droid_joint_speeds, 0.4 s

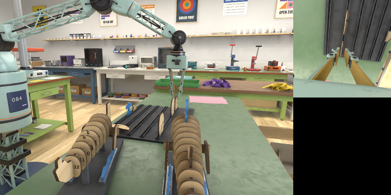R joints -19 67 52 0 60 109, 1018 347 112, 0 0 -100, -100 0 0, 22. Torso joints 150. Camera 1202 -858 363, -29 93 -22, 95 30 0

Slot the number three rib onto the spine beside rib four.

[0.00, 0.00, 0.00, 0.00, 0.00, 0.00, 1.00, 0.000]
